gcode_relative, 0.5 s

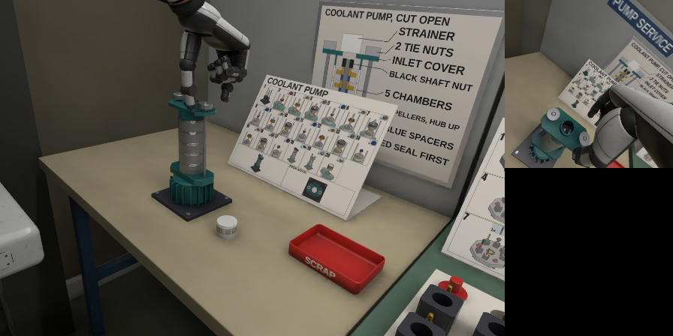R 550 -122 270, 1 -1 -100, 100 7 1, 51, tips 22 14 177, 21 113 178, 9 61 105, -14 57 94, -31 56 84. Base. Camera 46 -711 457, 68 61 -41, 69 -72 7

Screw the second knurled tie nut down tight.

G91 G1 X-16.1 Y-5.6 Z0.2 A0.0 B0.0 C0.0 S46.7
M100 (thumb) -0.6 2.1 -0.7
